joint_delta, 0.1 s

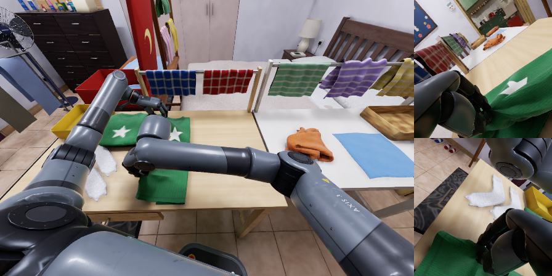R joints 71 0 -70 97 63 -68 9, 312 302 850, 0 -8 -100, -12 99 -8, 0, tips 17 44 121, 25 58 125, 6 58 124, -13 52 121. L joints 34 53 -2 67 101 -90 -68, 607 386 850, 8 -27 -96, -34 90 -28, 0, tips 18 -43 121, 25 -59 125, 6 -57 125, -13 -51 121. Torso joints 551. Base. Head 15 47. Camera 127 21 1305, 66 18 -73, 26 -97 0

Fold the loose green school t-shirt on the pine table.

R534482469462517539511501t504525487i498480491m500489495r500500500 L498499506465506491466500t503474487i498523490m500511495r500500500 T499 B500500500
